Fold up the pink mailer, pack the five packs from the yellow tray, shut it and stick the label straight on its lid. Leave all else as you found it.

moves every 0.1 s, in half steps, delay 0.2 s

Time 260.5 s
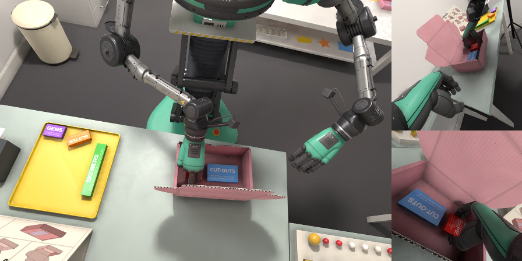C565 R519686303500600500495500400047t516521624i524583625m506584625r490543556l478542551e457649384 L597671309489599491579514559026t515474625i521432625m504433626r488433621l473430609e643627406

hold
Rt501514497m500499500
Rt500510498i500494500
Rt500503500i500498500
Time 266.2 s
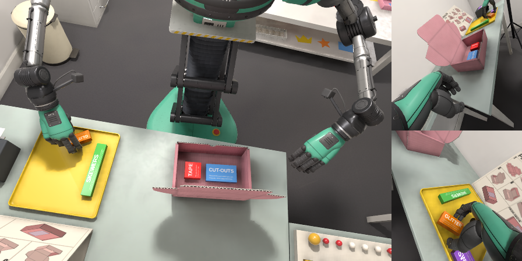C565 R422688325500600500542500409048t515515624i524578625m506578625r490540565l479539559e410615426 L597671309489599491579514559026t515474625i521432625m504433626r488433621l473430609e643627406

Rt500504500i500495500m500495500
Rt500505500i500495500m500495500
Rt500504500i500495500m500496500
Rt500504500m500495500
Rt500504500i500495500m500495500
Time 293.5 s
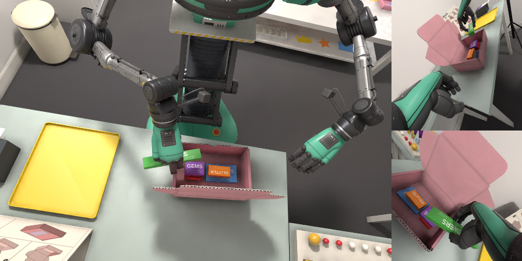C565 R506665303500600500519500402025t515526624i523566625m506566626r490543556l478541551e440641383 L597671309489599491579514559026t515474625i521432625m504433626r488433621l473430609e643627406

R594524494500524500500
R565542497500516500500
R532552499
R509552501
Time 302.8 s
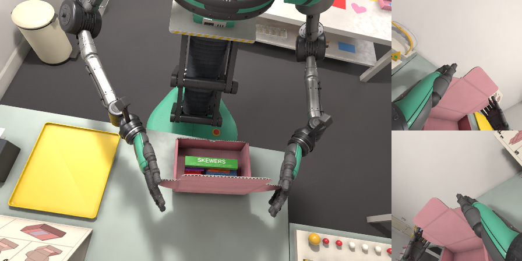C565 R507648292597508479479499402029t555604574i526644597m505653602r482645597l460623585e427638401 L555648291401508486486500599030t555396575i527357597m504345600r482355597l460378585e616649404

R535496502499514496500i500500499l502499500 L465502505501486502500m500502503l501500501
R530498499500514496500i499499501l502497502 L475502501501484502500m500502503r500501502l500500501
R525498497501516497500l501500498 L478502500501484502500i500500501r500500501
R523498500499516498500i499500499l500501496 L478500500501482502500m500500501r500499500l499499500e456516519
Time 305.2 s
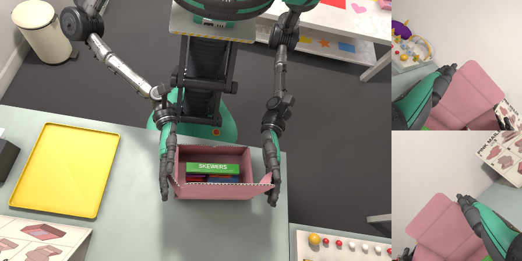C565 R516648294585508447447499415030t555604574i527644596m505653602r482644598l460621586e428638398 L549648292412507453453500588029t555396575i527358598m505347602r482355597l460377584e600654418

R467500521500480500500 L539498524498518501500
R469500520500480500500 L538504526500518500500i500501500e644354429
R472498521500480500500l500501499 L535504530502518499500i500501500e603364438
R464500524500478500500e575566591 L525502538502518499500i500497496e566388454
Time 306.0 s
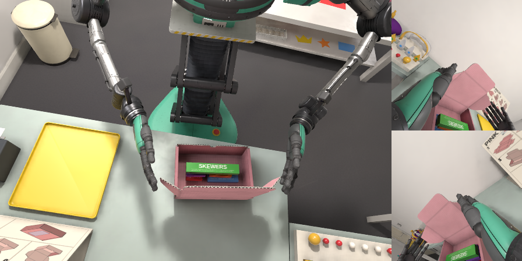C565 R502648304596507474474500403029t555604574i527643597m505653602r482644598l460624584e432643419 L564649305403507476476500597028t555396575i526360602m505347602r482355597l460377585e651613399

R551500511502506499500 L447500512500494500500
R556500513500508500500e491494486 L449500513500492500500i501497496
R557498515499508498500i499498503e531520508 L451500512500490500500i501497496
R556498511499510498500e580544532 L452498509500490500500i501498496
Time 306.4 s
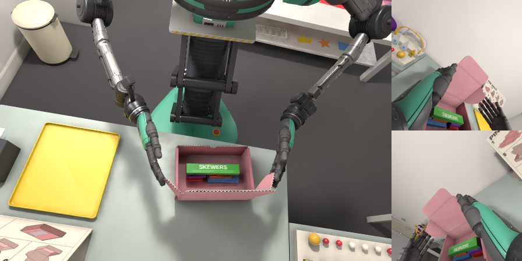C565 R508649307597508476476500403030t555604574i528645595m505653602r482644598l460624584e432643419 L555649308403507476476500597028t555396575i526359600m505347602r482355597l460377585e647621403

R552500506500510500500i498497504e610550542 L457500505500490500500i500498497e343606594
R548500501501510502500i498498502e615542540 L458500501499490498500i500498496e343580572
R546502498501510502500e610530531 L456502497501490497500i500498496
R533502496502510499500i499499501e573516517 L468502495502492499500i501498496m500502503
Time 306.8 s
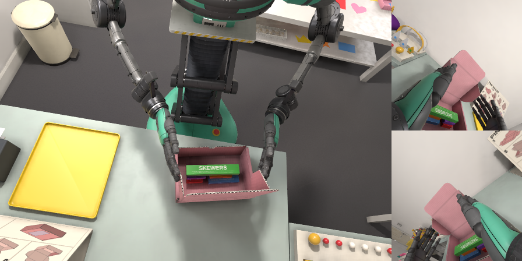C565 R519648309595507469469499405030t555604574i527644596m504654601r482644598l460624584e445649424 L546649310405506469469500595030t555396575i527357598m504345599r482355597l460377585e624643421

R499500498500502500500i501500500m500498503e487498494 L502500499500500500500i501499496
R467500502500494500500e417482478 L533500503500508500500i501498495m500503505
R455498500500490500500m500497504e400472474 L543498501500510500500i500499497m500504505
R459498498500492500500e410468472 L539496500500510500500i499500501m500504505e599458467
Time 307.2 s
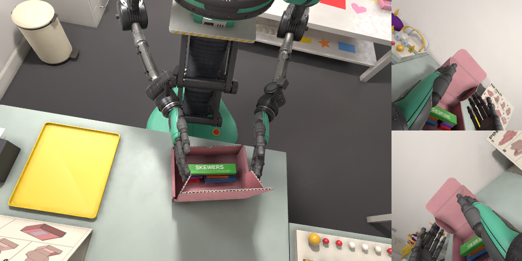C565 R524649309593507463463500407030t555604574i526643598m505655599r482644598l460624584e458653428 L541649309407507463463500593031t555396575i527356597m505344599r482355597l460377585e606649428

R463500499500492500500e414464470 L535498502500508500500i499502504e573462477
R465498503500492500500m499499501e410454466 L533498502500506500500i500502503m500503503e527482498
R464496501500492500500 L536498499500508500500i500501501m500501501e486504518
R458496497498488501500m500500499 L546498498500510500500m500499498e465516522
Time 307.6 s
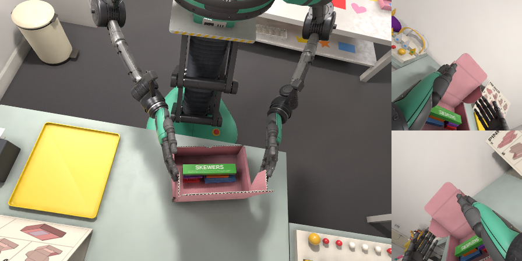C565 R516649309595507468468499405029t555604574i527643597m505653603r482644598l460624584e440647423 L550649310405508469469500595030t555396575i527356596m505347603r482355597l460377585e626642422

R448498492499486503500m500501499e372368403 L554500495499514498500m500498497e480510510
R441500480499484509500e407374413 L552500485497516493500
R460496468497480514500e451402420 L539498468494522485500m500499499
R470496454493476522500e473418418 L530498455494524479500
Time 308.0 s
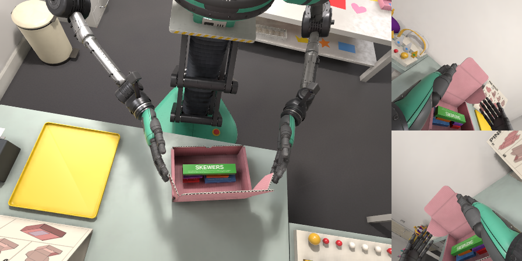C565 R507648309597508475475498403029t555604574i527643597m504653602r482644598l460624584e416628409 L559649309403509476476500597029t555396575i527357597m505348603r482355597l460377585e623643425

R474496448492474524500e489432421 L525496448493526477500
R475498445494472524500e499440423 L524500446493528475500
R474496443495472526500e507444427 L524498444493528475500
R476494443493470526500 L524496444493528475500
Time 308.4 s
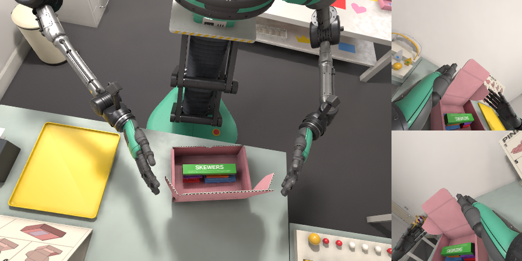C565 R500649302597520490492492401029t555604574i527643597m504653602r482644598l460624584e409611393 L565649302402520492493507600030t555396575i527357597m505347602r482355597l460377585e628642412

R478496442493470526500 L524498446492528473500
R479496444493470526500 L524498444492528473500
R479496444494472528500 L524498444492528473500
R479496444491472527500 L524496444493528475500
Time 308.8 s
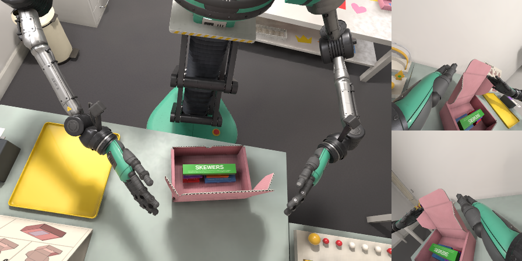C565 R495649291593537509514488402029t555604574i527643597m504653602r482644598l460624584e412601378 L570650291408537510515512598030t555396575i527357597m505347602r482355597l460377585e631638393

R480496446491472527500 L523496447493526475500
R482498451494474524500 L518496452493524477500
R486498463494480517500 L514498463493518481500
R492498478496488512500 L508498476495512487500
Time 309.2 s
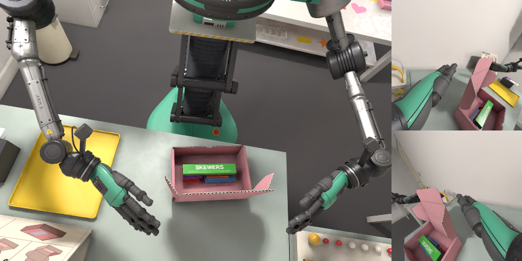C565 R490650280581554524536488408029t555604574i527643597m504653602r482644598l460624584e421595364 L575650280419553525537512592030t555396575i527357597m505347602r482355597l460377585e629632373

R496498491 L505498490497506493500
hold
hold
hold
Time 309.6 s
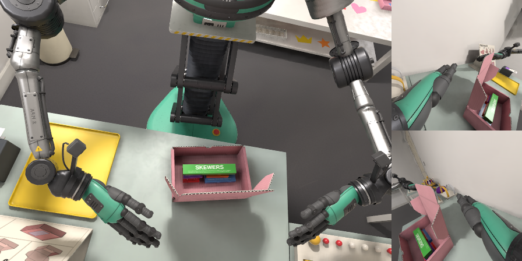C565 R487650274572562531547489412029t555604574i527643597m504653602r482644598l460624584e427594357 L578650275428562531547511587030t555396575i527357597m505347602r482355597l460377585e625627363

Lt502501500i500501501
Lt516514508i499507508m500504504r500501502
Lt523541526i497518518m500515513r501509509l501502502
Lt506570542i495526522m499530519r503521517l505508508
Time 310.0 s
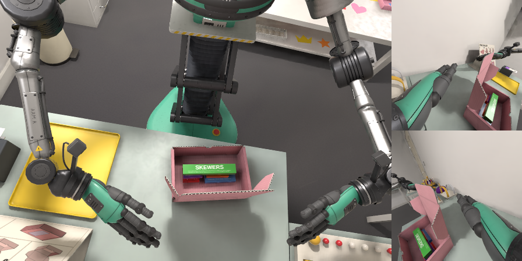C565 R487650275572562531546489412029t555604574i527643597m504653602r482644598l460624584e427594357 L578650275428562531547511587030t557397575i527357597m505347602r482355597l460377585e625627363

Lt466589543i496526518m499533517r504524518l509514513
Lt444578525i497521511m500531510r504522513l510516514
Lt454549507m500518504r502518508l507510508
Lt477523497r501513504
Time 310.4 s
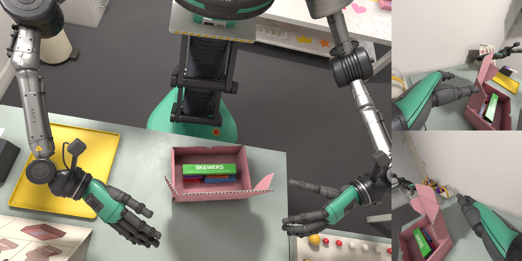C565 R487650275572562531546489412029t555604574i527643597m504653602r482644598l460624584e427594357 L578650275428562531547511587080t555478623i522386621m504380623r486377615l467387596e625627363

Lt489508498l501502501
Lt493503499l501501501
Ll501501501
Rt504498501i500499502
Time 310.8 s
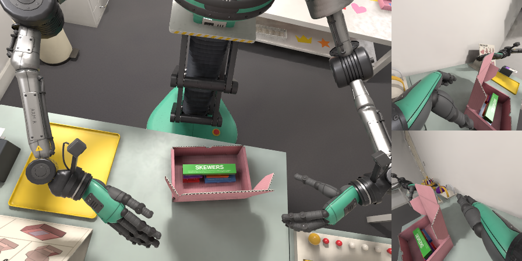C565 R487650275572562531546489412029t555604574i527643597m504653602r482644598l460624584e427594357 L578650275428562531547511588096t519512623i521394624m504393625r487393621l471396602e625627363

Rt519481511i498491510m500494506r501498502 Ll501500500
Rt521453530i496482517m500483514r502490510l502497504 Ll500499500
Rt500425544i495473521m500468520r504476518l505494508
Rt457410540i496474517m500462516r504471519l508487513
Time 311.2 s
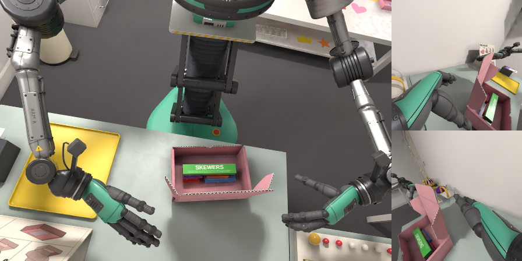C565 R487650275572562531546489412035t567594581i526638603m504650606r482643599l460624584e427594357 L578650275428562531547511588096t515513623i521394624m504393625r487393621l472396602e625627363

Rt441429522i498480511m500471509r503480511l509486512
Rt458461505r502485507
Rt482481497
Rt491492497l501497502
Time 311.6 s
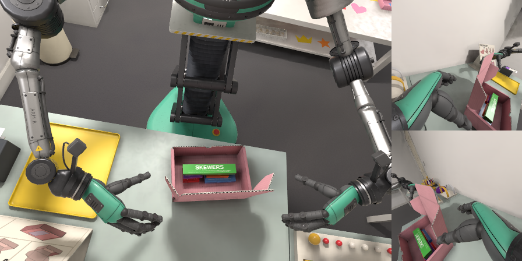C565 R487650275572562531546489412094t529500626i521608623m504609625r487614619l470610598e427594357 L578650275428562531547511588096t515512623i521394624m504393625r487393621l472397603e625627363

Rr500498500l501497502
Rl502496503
Rt499499500l501498502
Rt500508502i500494502m500497500r500498500l501498501 Lt500498501i500507502m500503500r500503500l500502501
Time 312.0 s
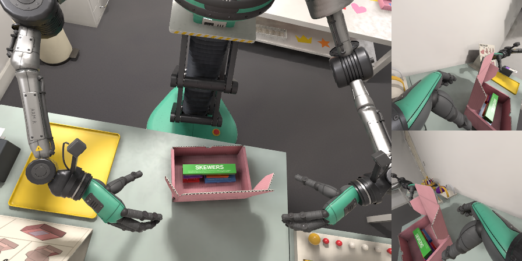C565 R487650275572562531546489412096t515489623i521606624m504607626r488607622l471605601e427594357 L578650275428562531547511588096t515512623i521394624m504393625r487393621l472397603e625627363

R502498499500498500500t500514502i500488502m500492500r500492500l500495503 L495500504t500492501i500513501m500508500r500509500l500507503
R506498498500496500500t500516501i500485501m500488500r500487500l500492504 L492500507502498499500t500488501i500516501m500512500r500513500l500510505
R508498499502496499500t500511500m500489500r500488500 L491500510502496499500t499486501i500512500m500512500r500513500l500511504
R509500501502496499500t500510499i500492499m500489499r500488500l501493503 L491498510501496502500i500511500m500512500r500513500l500512502
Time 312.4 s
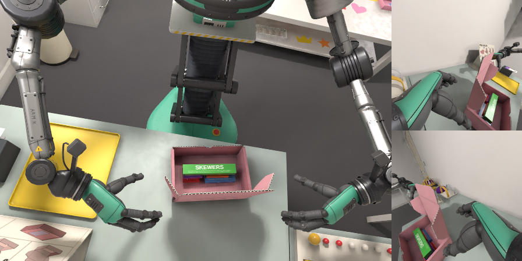C565 R487650274572562531547489412086t515498625i521596626m504601626r488601621l472601604e428594357 L577650275428562531547511588092t515509624i521404626m504399625r487399621l473404606e625627363

R508500499502496499500t500512500i500490500m500488500r500488500l501493503 L489498511501496502500i500512500m500512500r500513500l500511501
R508498499500496500500t500513500i500488500m500488500r500488500l500489502 L489498511502496499500t500497498i500512500m500512500r500513500l500510500
R510498498503496501500t500505500i500489500m500488500r500488500l500486501 L488498509502496499500t500492499i500505500m500512500r500511500l500504500
R510498498503496501500t500502500i500495500m500494500r500495500l500488500 L486500509503496501500t500490500i500504500m500505500r500505500l500503500
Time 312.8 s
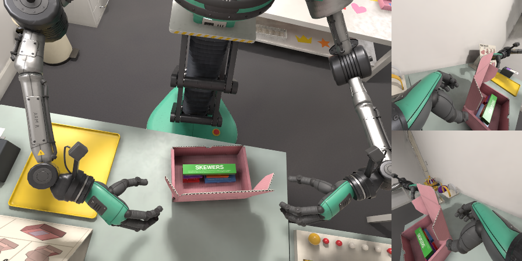C565 R489650274571561534550490414057t515512624i521583626m504586625r488585621l473591608e430595355 L575650277427561530544510589064t515496625i521420625m504414625r488417621l473419609e627629366

R522500500t500502500i500497500m500495500r500495500l500496500 L483500511501496502500t500488500m500505500r500503500
R536500506500496500500m500496500l500498500 L478498510500496500500i500507499
R543498507i500497500m500499500l500499500 L464498507t501500500i500501500m500502500
R546498508t501515497i500491498m500496499 L451498506t500498500m500501500
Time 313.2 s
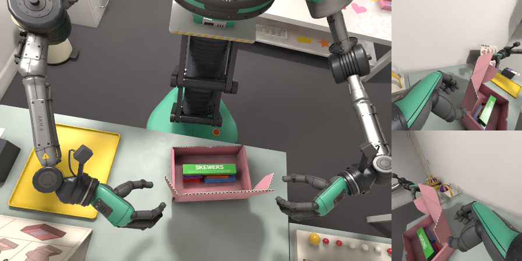C565 R493650274570561536552491415044t515517624i521575626m504577625r488576622l473579609e432595354 L572650279426561528542509590045t515484624i521425625m504423625r488424621l473423609e628630369

R541500506t500501500i500500499m500499500l500499500 L447500501t501485497i500506499m500504499
R537500503i500503500 L451500499t500498500i500499500m500501500
R532498501t499493501i500505501 L458498497t500501500
R530498501t500496500 L463500499t500507502
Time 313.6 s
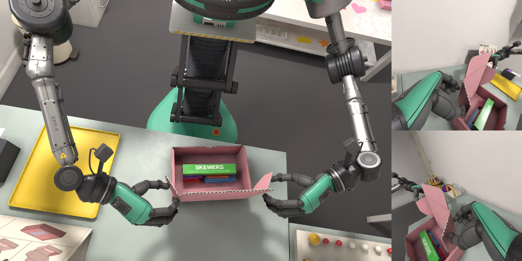C565 R501649276570561537553491415033t515524624i521571624m504574625r488575622l473577609e433594353 L563650280426561528541509591033t515476623i521430625m504427625r488425621l473423609e626632369

R520500503 L478500498
Lt501502500
hold
L498500501
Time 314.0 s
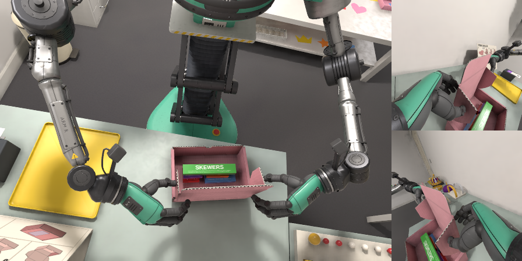C565 R506649276570561537553491416042t514517624i521574625m504574625r488575622l473577609e435594352 L557650279426561528541509591041t514482625i521426625m504426625r488425621l473423609e624633368

Rt501501500
Rt502502501 Lt502499500
R500498504496500500500t501505500i500495500m500495500r500495500l500495500 L498500505497500499500t501495500i500505500m500505500r500504500l500504500
R500500513489500500500 L497500514491500499500
R500502522482500498500t500506500 L498500522482500498500t501495500r500504500l500504500
R501502530476500498500t501511498i500496499m500499499 L496502529476498498500t501494499m500500499r500505500l500505500
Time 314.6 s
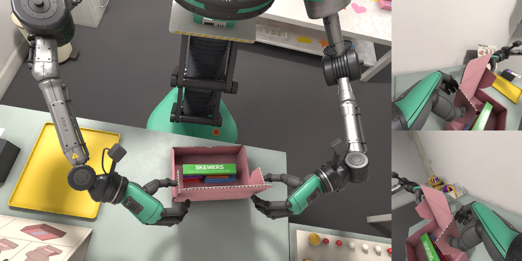C565 R506649276570562537553491416040t515518625i521573625m504573625r488574622l472576609e434594352 L556650279426561528542510590040t514482624i521427625m504427625r488426621l473424609e624633368

R501502532471500498500t501508499i500498500r500496500l500496500 L496502534471498498500e522512547
R501502532471500498500t501507499i500497500m500499500r500495500l500495500 L494504534472500500500t501493499i500504499m500501500r500505500l500505500
R501502532473500497500t501504499 L495504532472500500500t501495499i500505499
R499506530473500497500t500504499i500496499m500498500r500497500l500497500 L495506527472500500500
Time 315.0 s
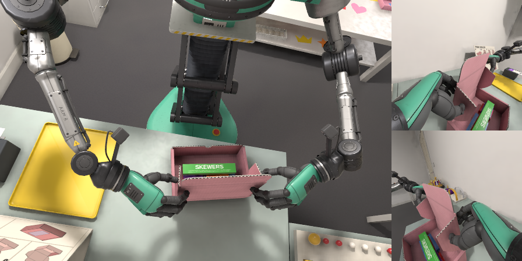C565 R506650281570566526553477418029t515525624i521569625m504569624r488569622l472571609e427595358 L556650284427566517541523588033t515477624i521429625m504430624r488432621l473430609e627635376

R499508530471500498500t500505499r500498500l500498500 L495508527471502498500t500496500m500501500l500501500
R500510528471500498500 L495510527471502498500m500501500r500501500l500501500
R500510528473500497500t500503500 L497512527471500498500t499495500
R499514526473500497500 L497514527471500498500i500505499m500502499r500502500l500502500
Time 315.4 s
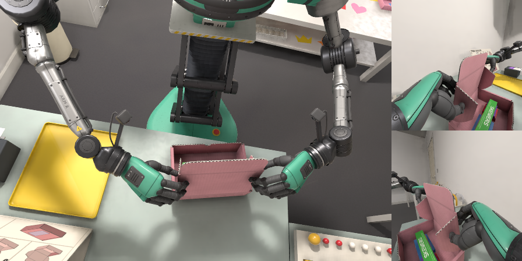C565 R506651286571569513552460424026t515527623i521568625m504568625r488564622l472566609e420599365 L555651290427569504542540582030t515476624i521431625m504432625r488435621l472433609e629638385

R499516526471498498500t500501500i500498500r500499500l500499500 L497514525473500497500i500504500m500502500
R499516526471498498500t499500500 L497516525474500499500t500496499i500505500
R500518523473500497500t500499500i500499500 L496518523472500500500m500501500r500501500l500501500
R500520523473500497500 L496520523471502498500t500495499i500505499m500502500r500502500l500502500
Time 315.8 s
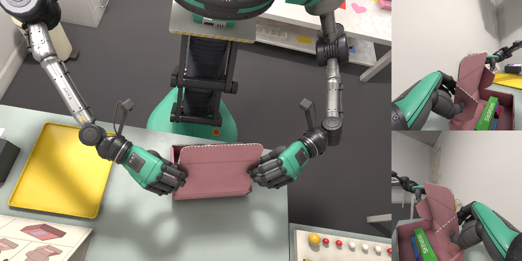C565 R506653291572569499551445434025t515528624i521568625m504567625r488564621l472566609e417605372 L555653295429569490542554572027t515474624i521431625m504433624r488437621l472435610e628641394

R500520523471500498500t500499501 L498520522471502498500t500496500
R498522522471500498500m500501501 L500520522471500498500t500498500i500504499m500501500
R495522521473500497500 L501522519471500498500i500503499m500499500
R492524518473498497500 L503522520471500498500t499500500
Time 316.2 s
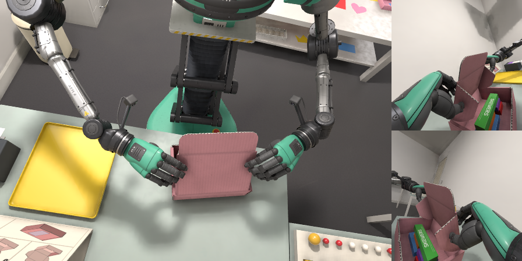C565 R505656295573567485551433446026t515526624i521568625m504567625r488563621l472565609e415612379 L555656299429567477543567560025t515474624i521432626m504435625r488439621l472437609e623645403

R491522516474498499500t501499500 L506522517474500499500i500502500
R492520514478500498500 L508518514478500500500
R495514510484500497500t501500500i500499500 L504514509485502499500t501500500
R498508505
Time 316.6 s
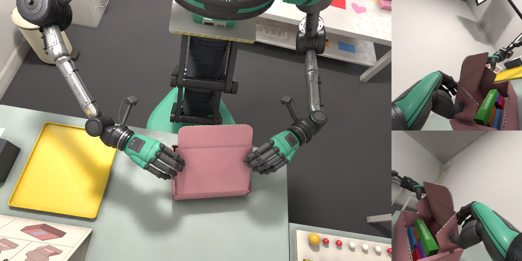C565 R504660299574562473550423461028t514526625i521569625m504568626r488563621l472565609e416618385 L556660303430562463544577546026t514474624i521432625m504434625r488439621l472437609e616649410

Ri500499500 L501504502498500501500t501501500i500500499m500497500r500492500l500492500
Lt501502500i500499499m500496500r500491500l500491500
hold
R489496500t500498500i500500499m500501500r500502500l500502501 Lt500501500
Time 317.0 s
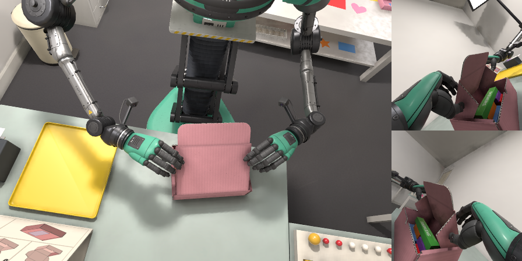C565 R503661300574559469549420466028t515525625i521570626m504568626r488563621l472565609e416620387 L556662304430559460544580540026t515474624i521431626m504434625r488437621l472435610e613650412

R471490496504498500500t500491500i500507500m500508500r500511501l500508501
R457482495508500503500t500483500i500516500m500517500r500517501l498521501 L500498500
R459476494511504507500t500481500i500518500m500519500r500520500l499521499
R475474497514508510500r500514500l501514498 Li500502500
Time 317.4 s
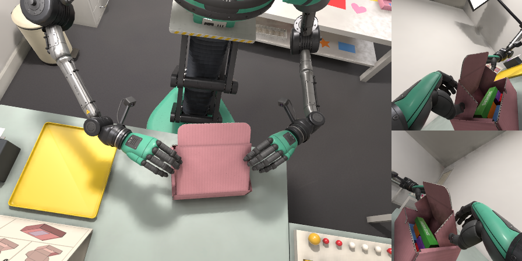C565 R501660300574560470550420465033t515523625i521571625m504570626r488566622l472568610e415619387 L556662304430559459544580541031t515476624i521429625m504430625r488430621l472428609e613650412

R494474500516514515500r500511499l502507498
R506476504519520521500
R510474505522524524500 Li500502500
R510474505521522522500 Li500503500
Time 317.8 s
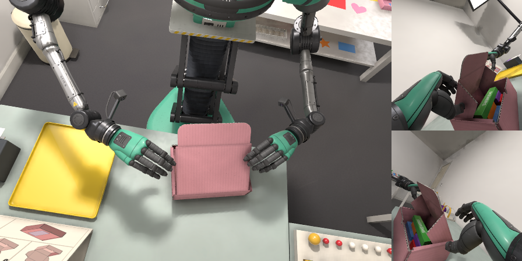C565 R495656299568567472553428455069t515505625i521589625m504589626r488587622l473586610e411611389 L556662304430559459544580541031t515476624i521430625m504430625r488430621l472428609e613650412

R508476503515518518500
R507482502511514513500
R507486502513512512500
R509484501513512512500
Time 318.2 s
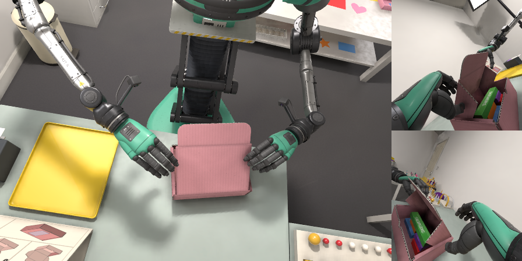C565 R497652300553580473555443438070t515504625i521589625m504589626r488590621l472591609e407599388 L556662304430559459544580541031t515476624i521430626m504430625r488430621l472428609e613650412

R507482502511512513500
R507484502511512513500 Li500503499
R507484502515514516500
R510482503518518519500e541388457
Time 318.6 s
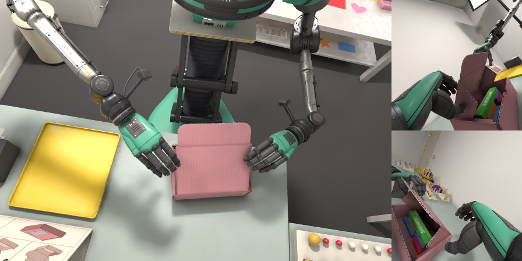C565 R498649300544587476553454429070t515504625i521589625m504589626r488590621l472591609e408584381 L556662304430559459544580541030t515476624i521430626m504430625r488430621l472428609e613650412

R509476501522522524500e553390459
R511476502523522526500e557406464
R512474504523522526500e561416468
R512476504523522526500e568422470 Li500503500
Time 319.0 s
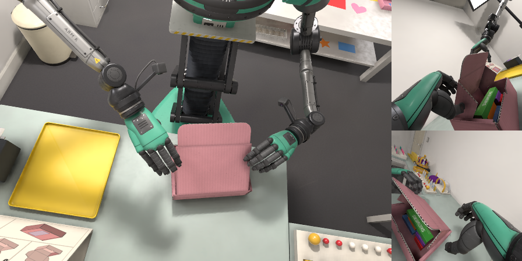C565 R498646301530594482547469418070t515504625i521589625m504589626r488590621l472591609e415564374 L556662304430559459544580541030t515476624i521430625m504430625r488430621l472428609e613651412

R512476504524522525500e573420477
R513476501522522524500e569434480
R522480502519520521500e558460478 Li500504499
R550486507516516515500e549494465
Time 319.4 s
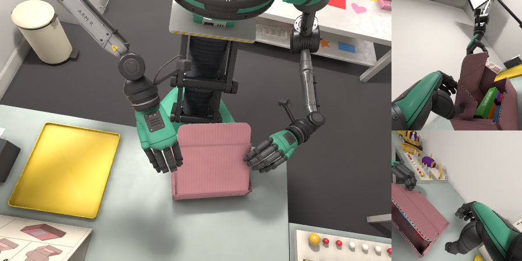C565 R499641302511599494537491407070t515504625i521589625m504589626r488590621l472591609e427548368 L556662304430559459544580541030t515476624i521430626m504430625r488430621l472428609e613650412

R581492510513510512500e547522448
R607500511507506508500e553538437
R619502510
R622504512
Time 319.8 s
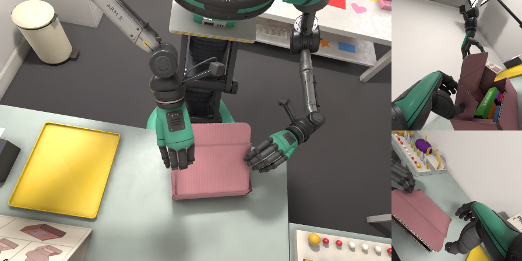C565 R508638303499600506526506404070t515504625i521589625m504589626r488590621l472591609e438545361 L556662304430559459544580541030t515476624i521431625m504430625r488430621l472428609e613650412

R610508514499500498500 Li500503500
R580518519e567508475
R545528524e543510484
R522532524e516522485
